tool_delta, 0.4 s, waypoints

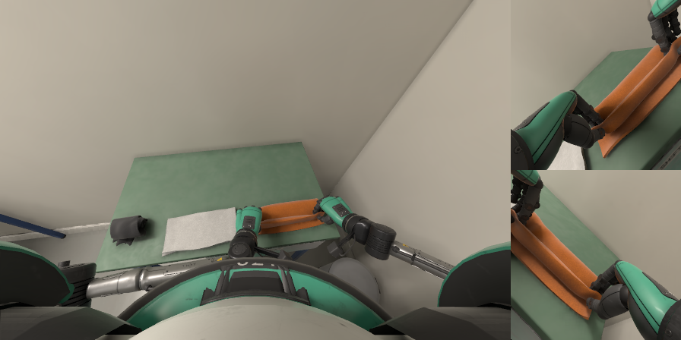R 224 586 235, -9 97 24, -37 -25 89, 5, tips 16 31 124, 23 51 126, 3 50 127, -13 48 122, -28 50 110. L 0 584 205, 3 96 27, -13 27 -96, 4, tips 14 -31 125, 21 -49 125, 4 -50 126, -13 -48 122, -28 -50 109. Base. Head 0 53. Camera 1420, 0 81 59, 100 0 0

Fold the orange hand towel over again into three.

R499500501500500500532t499490500i498523500m501521498r500522500l499522501 L500500501500500500535t500510500i499475500m500477500r500475500l500477500 B500500500 E500500
